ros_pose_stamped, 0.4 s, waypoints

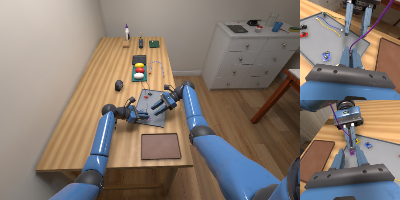R 629 -140 73, -16 84 -51, 98 19 -1, 36. L 625 -87 42, 14 -83 -53, -99 -17 0, 11. Camera 110 -15 707, 69 -13 -72, -18 -98 0
right_pose: {position: {x: 0.6289, y: -0.1397, z: 0.0734}, orientation: {x: -0.556, y: -0.668, z: -0.313, w: 0.383}}
right_gripper: {position: 0.0361}
left_pose: {position: {x: 0.6249, y: -0.0874, z: 0.0419}, orientation: {x: 0.670, y: -0.564, z: 0.369, w: 0.312}}
left_gripper: {position: 0.0110}

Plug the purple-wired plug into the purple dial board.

right_pose: {position: {x: 0.6286, y: -0.1275, z: 0.0736}, orientation: {x: -0.555, y: -0.670, z: -0.315, w: 0.380}}
right_gripper: {position: 0.0261}
left_pose: {position: {x: 0.6241, y: -0.0874, z: 0.0402}, orientation: {x: 0.671, y: -0.564, z: 0.367, w: 0.312}}
left_gripper: {position: 0.0069}
